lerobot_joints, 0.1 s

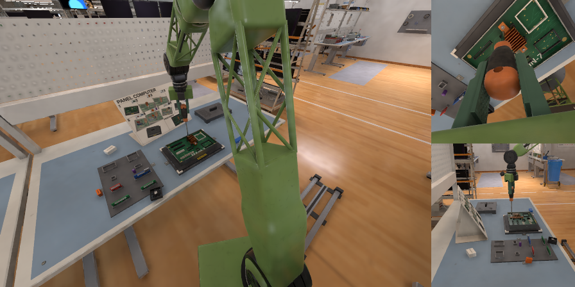R joints -19 23 102 0 56 -162, 735 236 223, 0 0 -100, 2 -100 0, 31. Torso joints 550. Base. Camera 22 181 618, 74 -12 -66, -16 -99 0
{"j1.pos": -19.2, "j2.pos": 22.9, "j3.pos": 101.7, "j4.pos": 0.1, "j5.pos": 55.6, "j6.pos": -161.8, "grip.pos": 30, "t1.pos": 549.7, "forward.pos": 0.0, "left.pos": 0.0, "turn_left.pos": 0.0}

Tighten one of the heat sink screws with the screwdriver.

{"j1.pos": -19.1, "j2.pos": 23.5, "j3.pos": 101.4, "j4.pos": 0.1, "j5.pos": 55.3, "j6.pos": -162.0, "grip.pos": 21, "t1.pos": 549.7, "forward.pos": 0.0, "left.pos": -0.1, "turn_left.pos": 0.0}
